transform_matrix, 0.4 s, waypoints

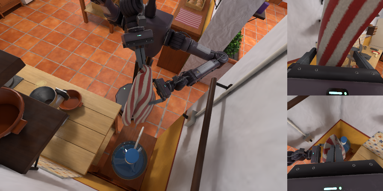R 540 134 765, 49 50 -71, 71 -70 0, 3. L 531 186 553, 71 -71 0, -71 -71 0, 110. Camera 923 222 1211, -49 -6 -87, -37 92 15
right matrix: 0.500 0.710 0.495 0.540 0.505 -0.704 0.500 0.134 0.703 0.000 -0.711 0.765; gripper: 0.003
left matrix: 0.000 -0.709 0.705 0.531 -0.003 -0.705 -0.709 0.186 1.000 -0.003 -0.002 0.553; gripper: 0.110

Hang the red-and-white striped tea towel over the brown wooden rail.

right matrix: 0.499 0.711 0.495 0.539 0.505 -0.703 0.500 0.133 0.704 0.001 -0.710 0.765
left matrix: -0.003 -0.707 0.708 0.572 -0.002 -0.708 -0.707 0.145 1.000 -0.003 0.001 0.554
